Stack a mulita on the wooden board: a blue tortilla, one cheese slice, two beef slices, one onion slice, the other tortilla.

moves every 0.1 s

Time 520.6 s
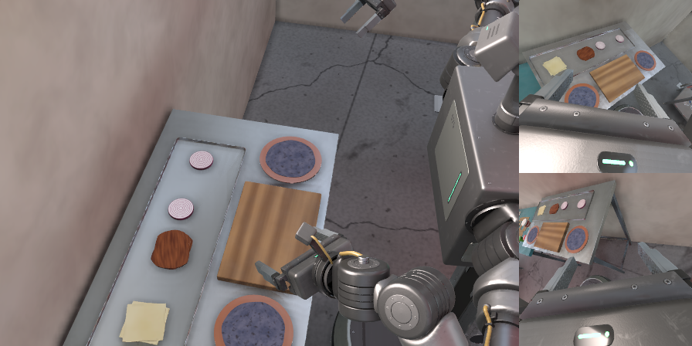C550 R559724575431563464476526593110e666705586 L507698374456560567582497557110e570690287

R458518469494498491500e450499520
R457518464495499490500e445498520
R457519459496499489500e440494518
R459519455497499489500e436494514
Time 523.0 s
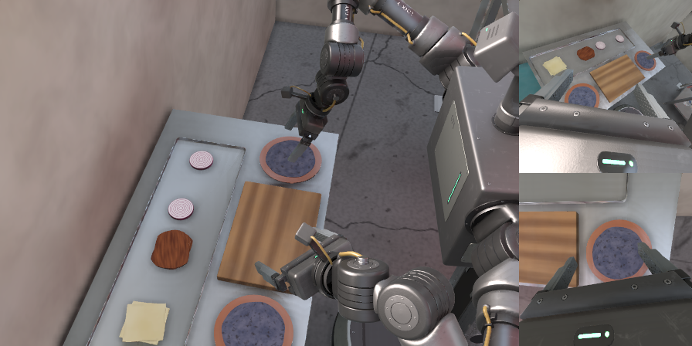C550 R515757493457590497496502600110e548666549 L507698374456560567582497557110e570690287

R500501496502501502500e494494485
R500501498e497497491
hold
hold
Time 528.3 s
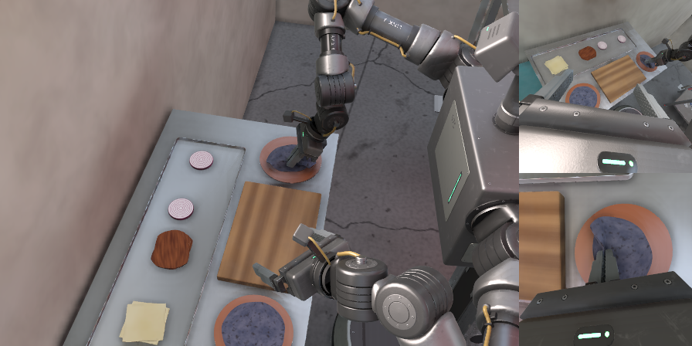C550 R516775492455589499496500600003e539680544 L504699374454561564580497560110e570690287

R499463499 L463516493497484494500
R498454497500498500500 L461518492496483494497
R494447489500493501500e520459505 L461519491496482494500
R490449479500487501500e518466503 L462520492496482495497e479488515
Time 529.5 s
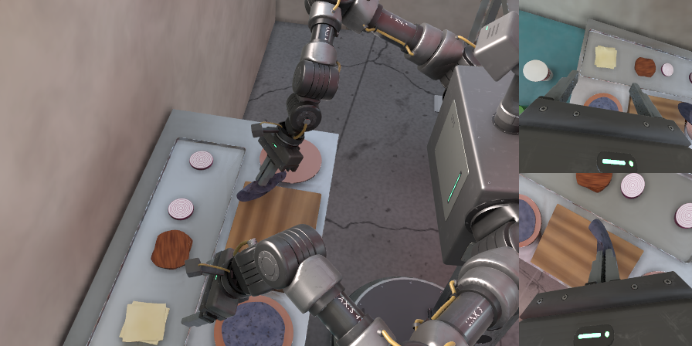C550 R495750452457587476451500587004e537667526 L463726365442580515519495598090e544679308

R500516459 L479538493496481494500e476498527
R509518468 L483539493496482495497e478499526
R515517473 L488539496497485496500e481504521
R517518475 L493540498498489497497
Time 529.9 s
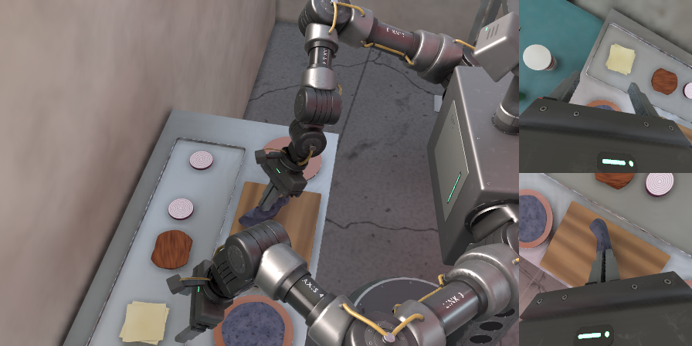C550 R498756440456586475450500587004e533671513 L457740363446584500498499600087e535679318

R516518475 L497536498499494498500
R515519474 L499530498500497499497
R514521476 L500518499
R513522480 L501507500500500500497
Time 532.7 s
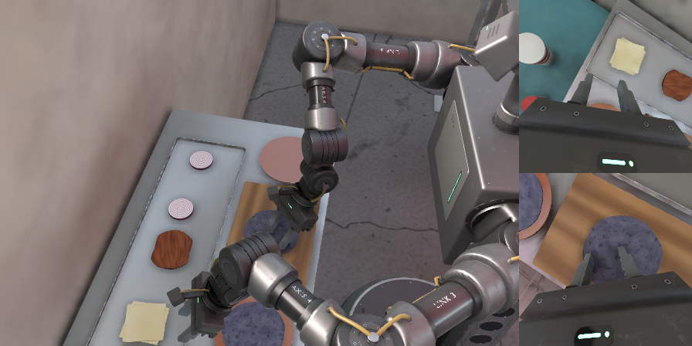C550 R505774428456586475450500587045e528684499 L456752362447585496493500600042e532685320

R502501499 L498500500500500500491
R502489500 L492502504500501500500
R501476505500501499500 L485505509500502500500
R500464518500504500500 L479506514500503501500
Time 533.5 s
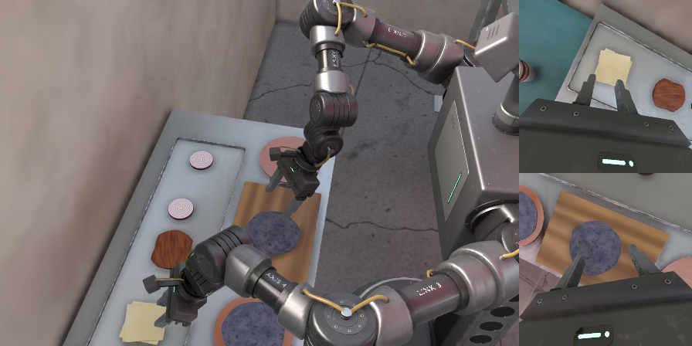C550 R506757446454587482462500593087e533670511 L442756372446584500499500600036e525688330

R500488556500511498530 L471514519500504502500
R501491556500511498500 L473517519500504502500
R502493556501510499500e514492543 L476521517500504502500
R501494558501510499500e518490543 L482525513500504502500
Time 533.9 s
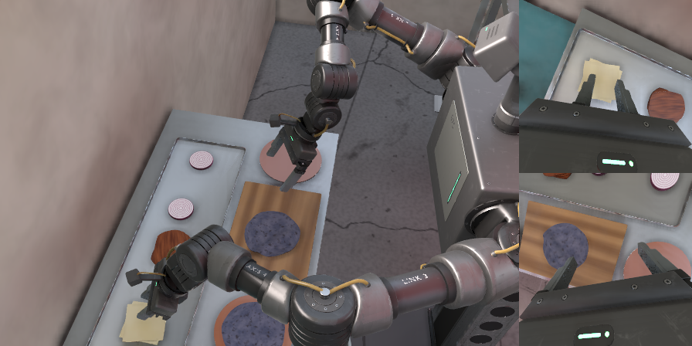C550 R506754469454588488475500597110e538666529 L431764379444583503505500600036e519693340

R501495555501510499500e518494542 L488526508500503502500
R501496553500511499500e519498541 L494526503500502501500
R502497548501509499500 L496522502
R501498540501508499500 L499518501
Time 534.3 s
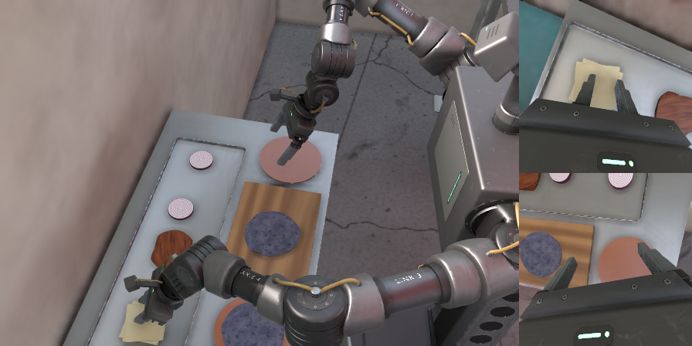C550 R507752486454588494487500599110e545665545 L429772380443582504507500600036e518699344

R501498530501506499500 L500514500
R500499516
L500502499
hold
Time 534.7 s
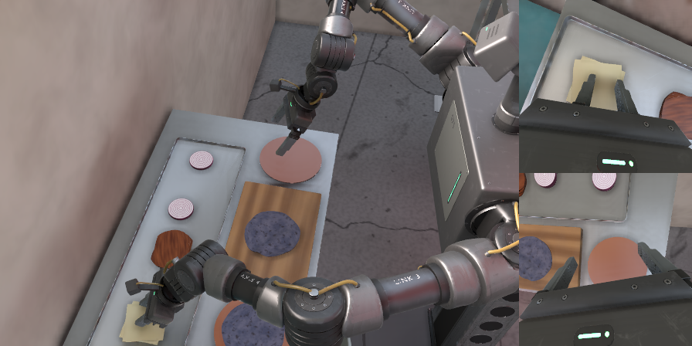C550 R507752495454589497492500600110e549665551 L429776381443582504507500600036e518702344

hold
L500501500
L501504500
L501508499
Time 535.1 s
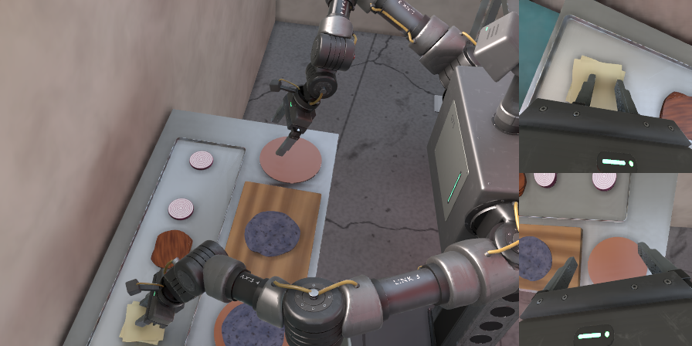C550 R507752495454589497493499600110e549665551 L429777381443582504507500600036e517702344

L501507499
L500504499
hold
L500504499
L500504499500501499490
L500504499500501499490
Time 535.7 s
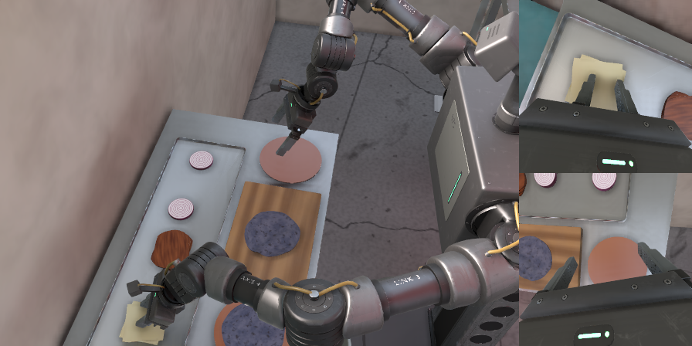C550 R507752495454589497492499600110e549665551 L429777381443582504507500600036e518703344

L500504499500500500490
L500504499500500500490
L500504500499500499490
L500504500499500499490
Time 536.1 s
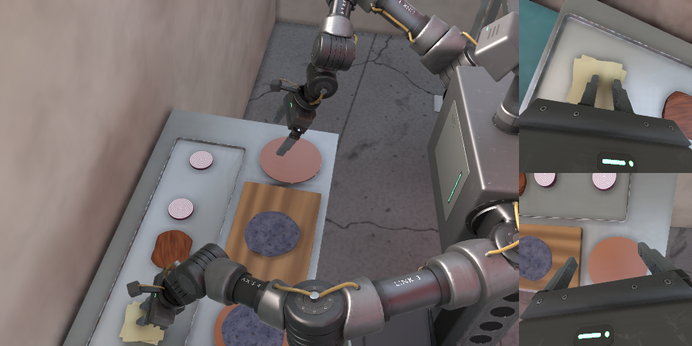C550 R507752495454589497492499600110e549665551 L429777380442582505508500600026e518703344

hold
L500504499500500500491
L500504499500500499491
L500504499500500499497
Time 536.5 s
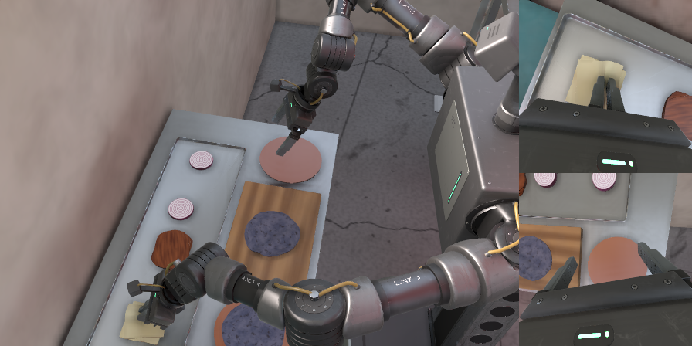C550 R507752495454589497492499600110e549665551 L429777381442582504507500600007e518703344

hold
hold
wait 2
L500494500500500500509
L501482500
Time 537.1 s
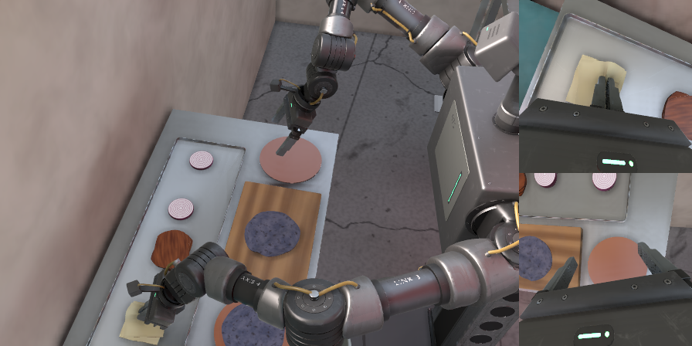C550 R507752495454589497492499600110e549665551 L429777380443582504507500600003e518702344

R500500500 L504467503e502475497
L512459508500501499500e504471495
L525461517500503499500e506472491
L537470525499506498500
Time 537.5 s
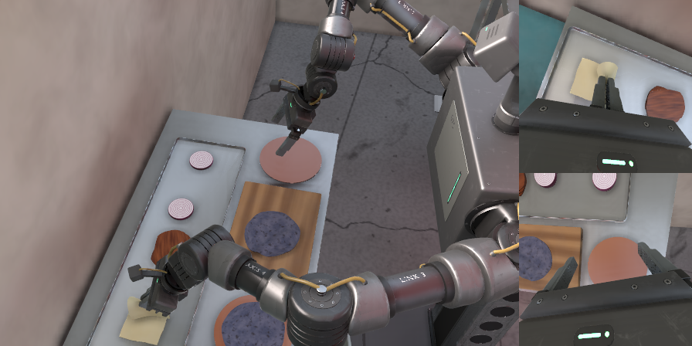C550 R507752495454589497492499600110e549665551 L433763383443582505509500600004e519693341

L544482530499509497500
L548489532499511497500
L550494533499512497500
L551496534499512497500
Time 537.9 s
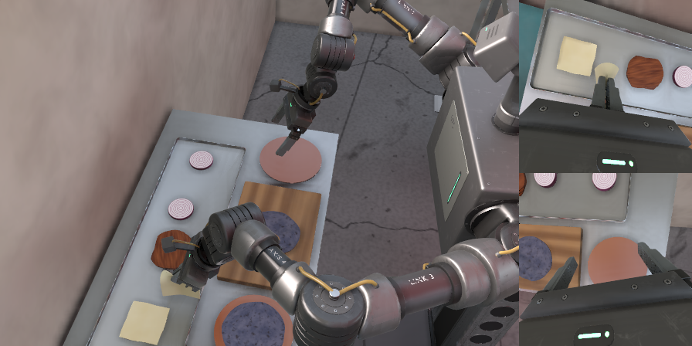C550 R507752494454589497492499600110e549665551 L452758395446584511522501598004e522687337

L550498534499512496500
L550499535500512496500
L550500535500512496500e498492509
L550501535499512497500e497491512
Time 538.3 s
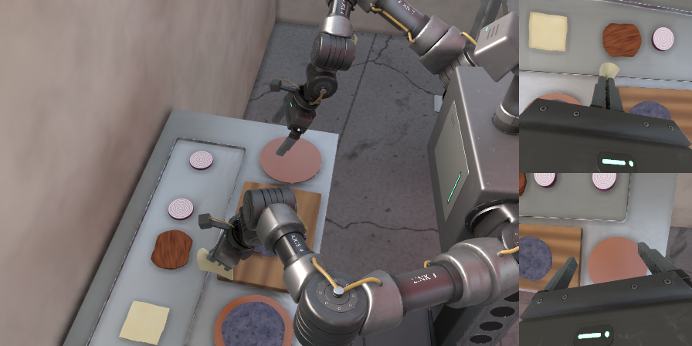C550 R507752495454589497492499600110e549665551 L471757408452586518537501593004e522685338

L550502535499513497500e496491515
L549503535499512497500
L545505535500508497500
L538508533
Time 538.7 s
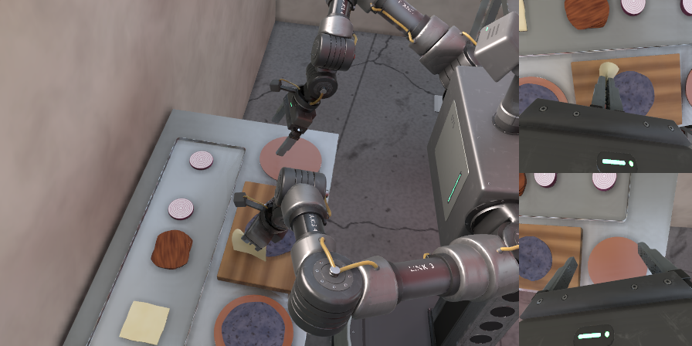C550 R507752495454589497492499600110e549665551 L490758421458588524550501587004e520682346

L528511529500501499500
L519512525
L513513521
L511513520
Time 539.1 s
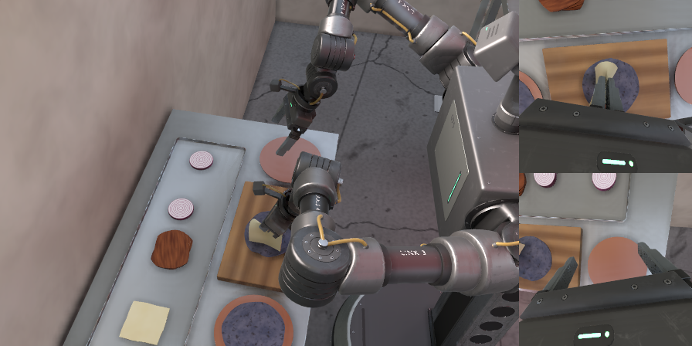C550 R507752495454589497492499600110e549665551 L499762431459588524551500586004e516683358

L512513520
L511514518
L507514511
L502513503
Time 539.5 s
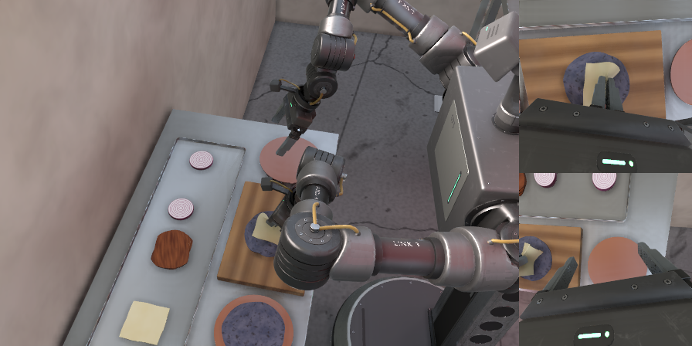C550 R507752495454589497492499600110e549665551 L503768438459588524551500586004e515687366

L499512498
L499512497
L499510498
L500506500500500500534
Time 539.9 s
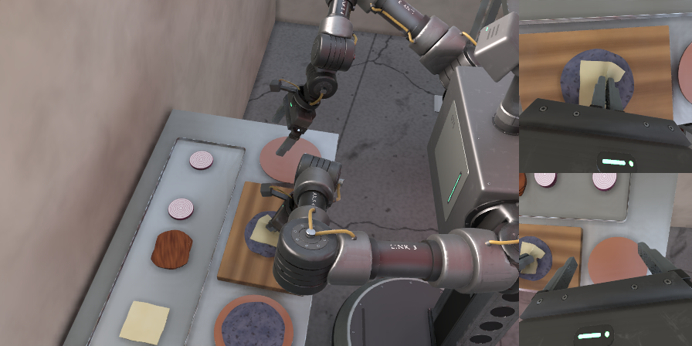C550 R507752494454589497492499600110e549665551 L502772437459588524551500586004e514690366

L500504500
L500503500
hold
L500501500
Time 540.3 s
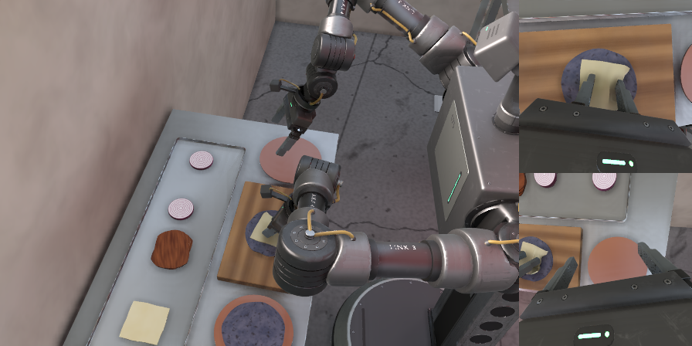C550 R507752495454589497492499600110e549665551 L502773437459588524551500586037e514691366

hold
hold
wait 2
L495489500
L488479500
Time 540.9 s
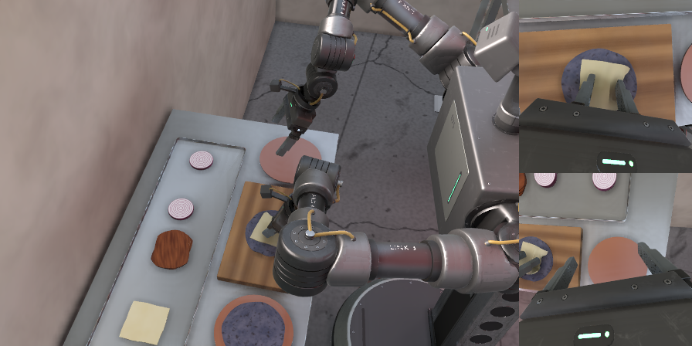C550 R507752494454589497492499600110e549665551 L502772437459588524551500586038e514691366

L473474498500497501500e504481494
L460479496501493502490e503486495
L449486495501490503500
L446492495501490503500
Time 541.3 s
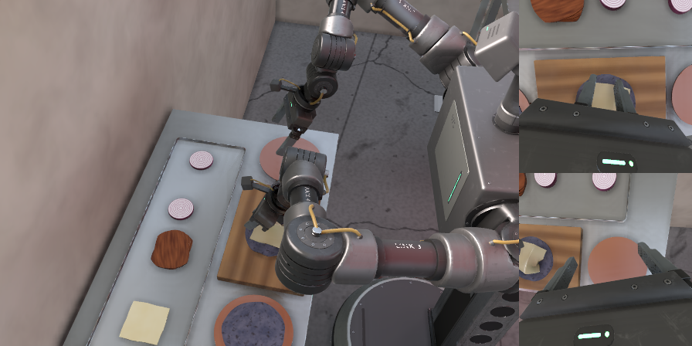C550 R507752495454589497493499600110e549665551 L491764436456587522546500589032e515685364

L445497495501490503500
L446499495501490503500
L446502494501490503500
L446505494501490503500
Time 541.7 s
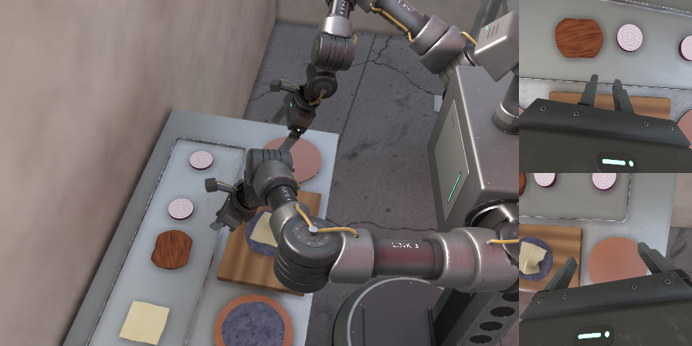C550 R507752495454589497492499600110e549665551 L466763434450585516532500595028e514688366

L447509495501490504500
L448513496501490504500
L456518496501492503500
L464521496501494502500
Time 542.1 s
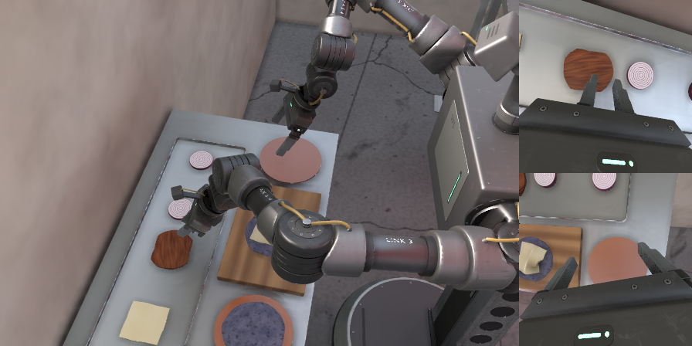C550 R507752495454589497492499600110e549665551 L446768433446583510519500598028e513694374

L478523498
L490521499500499501500
L498513500
hold
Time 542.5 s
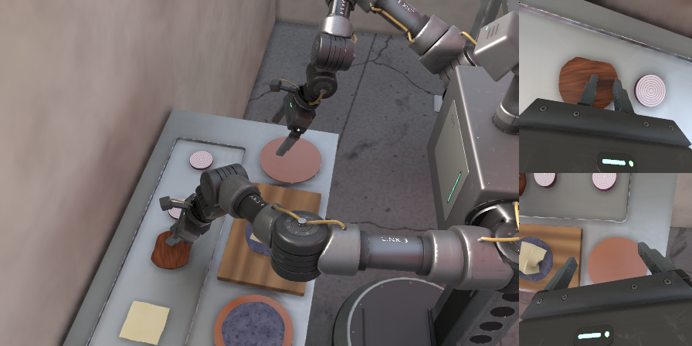C550 R507752495454589497492499600110e549665551 L441776432445583509517500599028e513700377

L500500501
hold
hold
L499504500
L498507500
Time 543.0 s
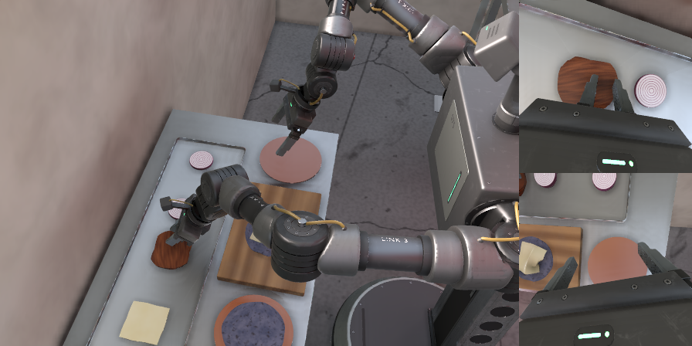C550 R507752495454589497492499600110e549665551 L440776432444582509517500599028e513701378

L498507499
hold
hold
hold
L500504500500500500490
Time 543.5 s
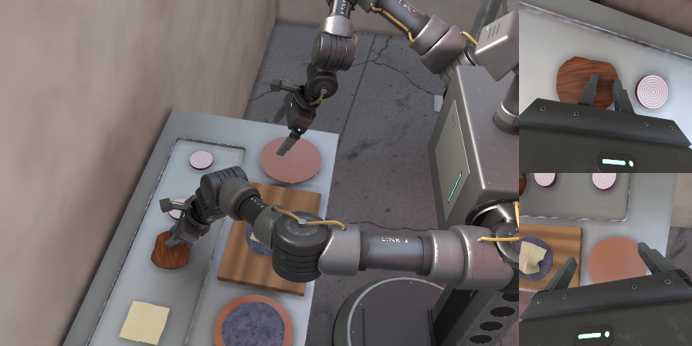C550 R507752495454589497492499600110e549665551 L440777432444582510517500599028e513701378

L500504500500500500490
L500504500500500500490
L500504499500500499490
L500504499500500499491
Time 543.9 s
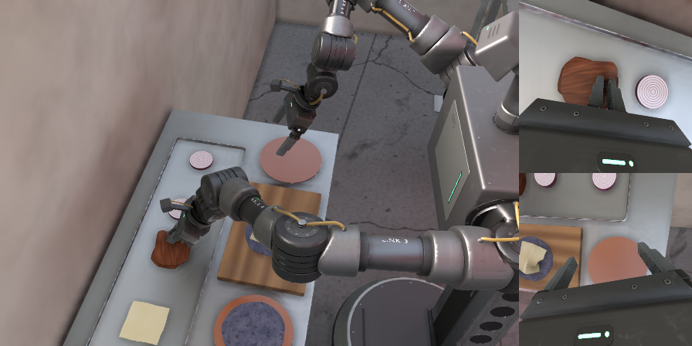C550 R507752495454589497492499600110e549665551 L440777432444582510517500599009e513701378

L500503500500500499495
L500503500500500500495
L500504500500500500495
hold
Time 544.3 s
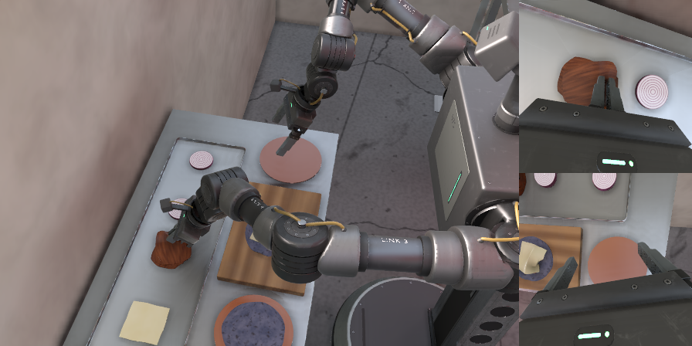C550 R507752495454589497492499600110e549665551 L440777432443582510517500599006e513701377

hold
hold
L500504499499500499504
hold
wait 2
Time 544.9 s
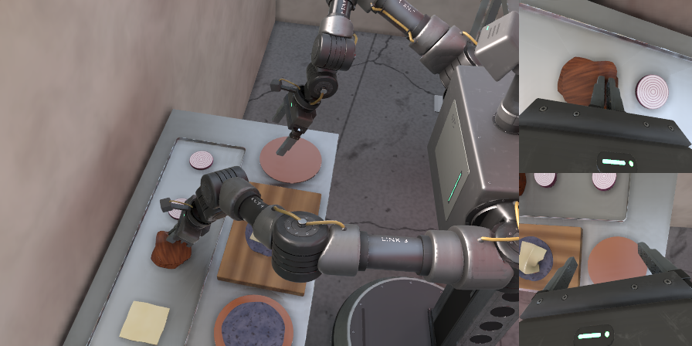C550 R507752495454589497492499600110e549665551 L440777432444582509517500599006e513701378

hold
L500494499500500499507
L500483499e501484500
L500467500
L503457500
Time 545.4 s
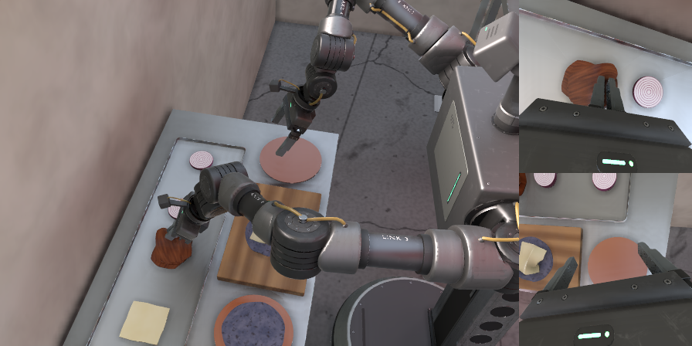C550 R507752494454589497492499600110e549665551 L440771432444583509517500599006e513697378

L510449500500503499500
L517450497499507498500
L529458493499510498500
L541469490499510497500
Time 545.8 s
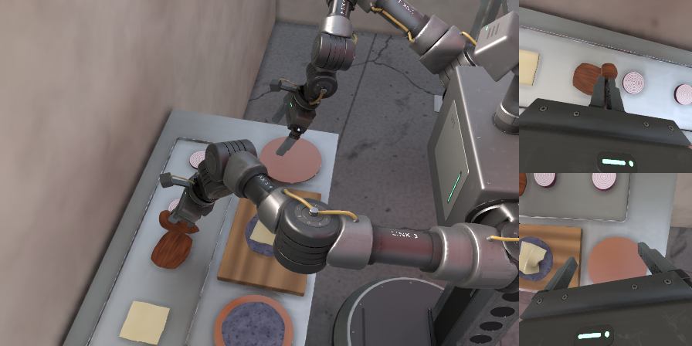C550 R507752495454589497492499600110e549665551 L446753431446583513524501597006e515684371

L551481488499511496500
L554488487499511496500
L556496487499511496500
L556498488499511496500e509492468
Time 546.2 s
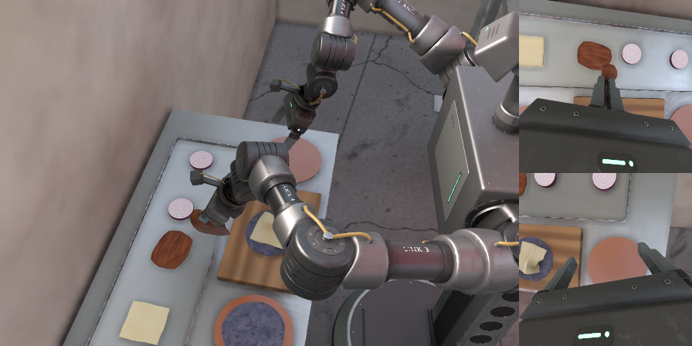C550 R507752495454589497492499600110e549665551 L466747426452585519538501593006e518678356

L557501489499511496500e509493473
L556503491499510497500e509492476
L553507497499507497500
L548510504499504498500
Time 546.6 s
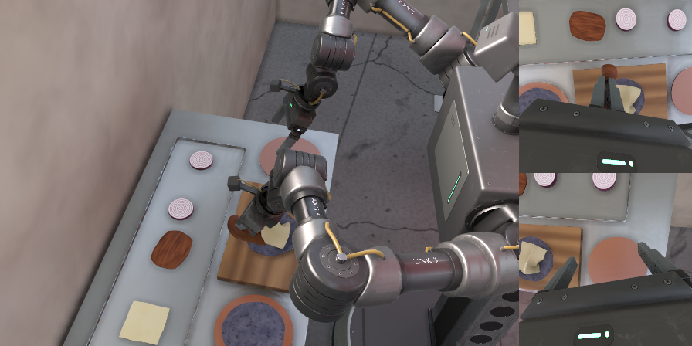C550 R507752494454589497492499600110e549665551 L485747422457587523548501588006e521675347

L535513514e496497516
L523516522e495493527
L516518527e494494534
L515518527
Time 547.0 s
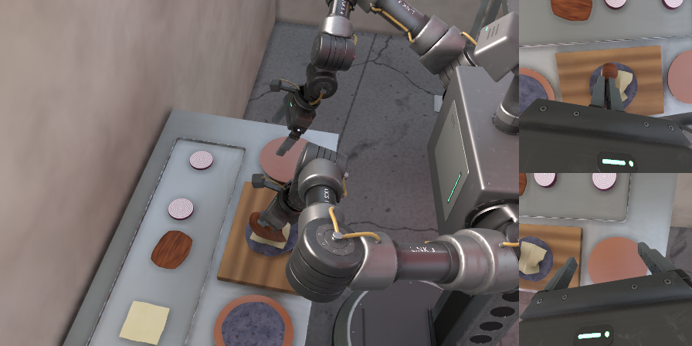C550 R507752495454589497492499600110e549665551 L498753429458588523550501587006e519673356

L516518526
L515519525
L514521524
L512522521
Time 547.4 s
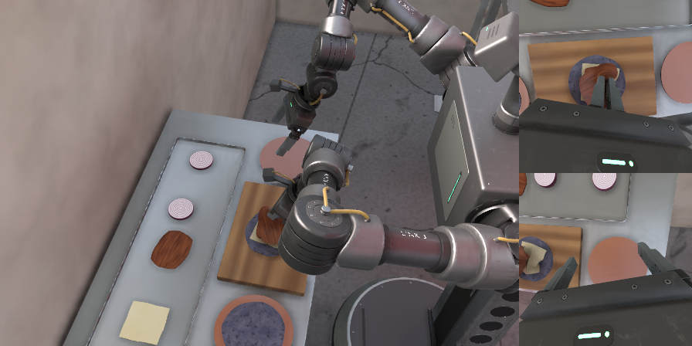C550 R507752494454589497492499600110e549665551 L504761439459588523550501587006e517677369

L507520512
L502518503
L499516497
L499515496
